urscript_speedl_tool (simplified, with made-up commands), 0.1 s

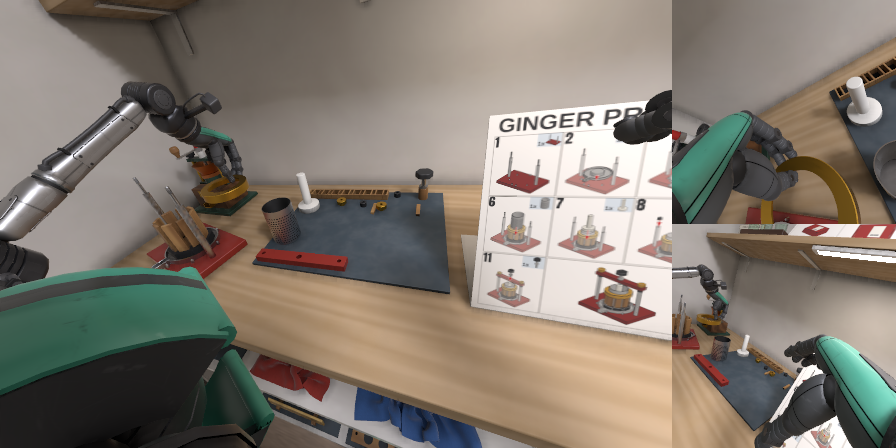R 191 93 99, -48 77 42, -13 -54 83, 96, tips 15 -12 123, 21 106 124, 4 106 125, -13 107 122, -28 104 102. L -303 188 552, 1 100 0, -14 0 -99, 9, tips 15 -32 125, 25 -56 126, 6 -56 125, -10 -43 56, -22 -42 51. Base. Head 46 26. Camera 366, -10 57 81, 99 17 0

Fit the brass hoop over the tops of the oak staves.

right: speedl(in_tool([0.000, 0.000, 0.000, 0.00, 0.00, 0.00]), a=5)
right: rq_move(0)
right: set_thumb([0.000, 0.000, 0.000])
right: set_index([0.000, 0.000, 0.000])
right: set_middle([0.000, 0.000, 0.000])
right: set_ring([0.000, 0.000, 0.000])
right: set_little([0.000, 0.000, 0.000])
left: speedl(in_tool([-0.222, 0.063, -0.006, 0.00, -0.02, 0.07]), a=5)
left: rq_move(255)
left: set_thumb([0.000, 0.000, 0.000])
left: set_index([0.000, 0.000, 0.000])
left: set_middle([0.000, 0.000, 0.000])
left: set_ring([0.000, 0.000, 0.000])
left: set_little([0.000, 0.000, 0.000])
set_base([0.000, 0.000, 0.00])
set_head([0.00, 0.00])
